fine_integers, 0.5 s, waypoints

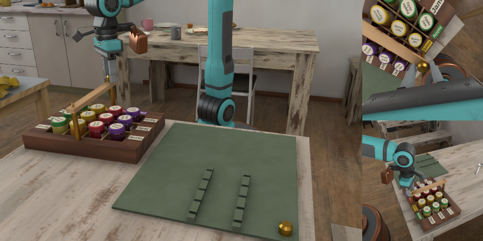R 578 -173 156, 0 0 -100, -52 -85 0, 34. Camera 1388 472 467, -82 -40 -42, -44 90 -1
57772,-17297,15616,-30198,8552,-45,3429

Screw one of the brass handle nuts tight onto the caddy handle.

57774,-17336,15670,-30216,8504,-25,2029
